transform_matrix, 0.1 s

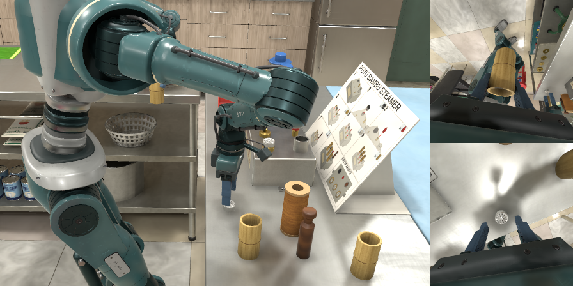R 302 -206 46, 0 0 -100, -65 -76 0, 58. L 296 294 165, -43 -36 -83, 65 -76 0, 47. Base. Camera -168 -1010 676, 41 78 -47, 89 -45 3
right matrix: 0.762 -0.647 0.003 0.302 -0.647 -0.762 -0.004 -0.206 0.005 0.001 -1.000 0.046; gripper: 0.058
left matrix: 0.634 0.646 -0.426 0.296 0.533 -0.763 -0.365 0.294 -0.561 0.004 -0.828 0.165; gripper: 0.047
base: 0.000 0.000 0.000

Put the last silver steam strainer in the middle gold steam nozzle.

right matrix: 0.762 -0.648 0.003 0.302 -0.648 -0.762 -0.004 -0.206 0.005 0.001 -1.000 0.042
left matrix: 0.633 0.646 -0.426 0.296 0.533 -0.763 -0.364 0.294 -0.561 0.004 -0.828 0.165; gripper: 0.033
